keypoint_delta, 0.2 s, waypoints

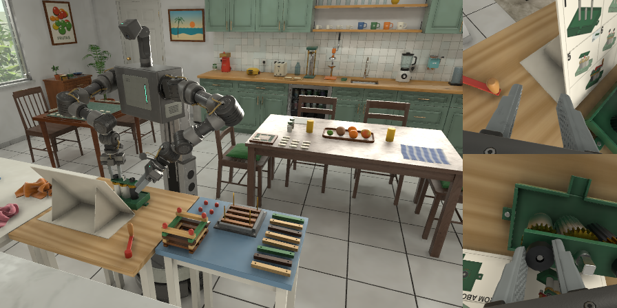R -595 740 1417, 0 100 0, 100 0 6, 29. L -409 675 1184, -68 71 -21, -30 0 96, 41. Base. Camera 880, 0 40 92, 100 1 0

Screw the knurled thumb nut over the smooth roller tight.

R501499500490500507510500493 L500500500501500501500500501 B500500500
